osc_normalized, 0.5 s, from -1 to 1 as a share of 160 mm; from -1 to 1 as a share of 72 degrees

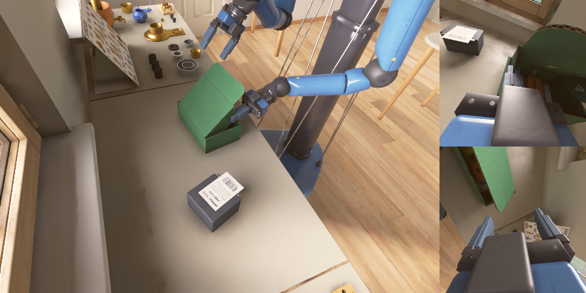R 445 -121 262, 60 -1 -80, 80 -3 60, 90. L 476 81 118, 97 8 -21, 11 -99 10, 2. Base. Camera 857 597 710, -35 -54 -76, -87 50 5

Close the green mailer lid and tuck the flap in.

[0.239, 0.588, 0.057, -0.006, 0.080, 0.027, -0.92, 0.000, 0.000, 0.000, 0.000, 0.000, 0.000, 1.00, 0.000, 0.000, 0.000]
